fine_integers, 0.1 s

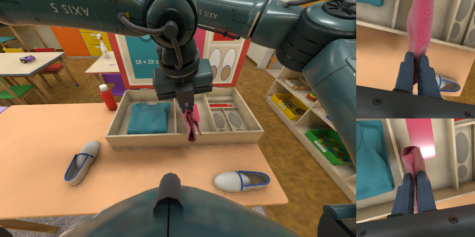R 540 -35 225, 13 -17 -98, 2 -98 17, 7. L 371 -41 224, 25 -16 -96, 1 -99 17, 8. Base. Head -3 45. Camera 111 -4 446, 70 -4 -71, -5 -100 0
54026,-3534,22477,29639,426,1909,684,37077,-4129,22431,29492,436,3682,772,0,0,0,-510,7870

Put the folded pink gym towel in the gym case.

53990,-3494,22479,29608,436,1910,407,37062,-4111,22447,29462,443,3678,449,85,-628,0,-491,7867
